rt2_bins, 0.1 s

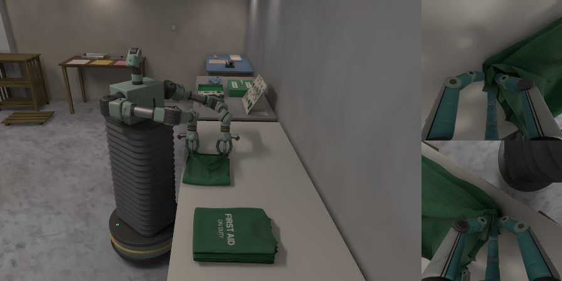R 309 172 41, 12 -13 -98, -63 76 -18, 3, tips 0 -9 146, 5 8 145, -6 7 145. L 468 306 41, 12 -14 -98, 63 -75 18, 25, tips 0 15 147, 20 -12 146, -21 -12 146. Base. Camera 1497 -1073 983, -57 69 -44, 76 65 2

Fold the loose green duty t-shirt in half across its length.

0 128 128 128 128 128 128 255 128 128 128 128 128 128 128 128 128 128 128 128 128 128 128 203 128 128 128 128 128 128 128 128 128 128 128 128
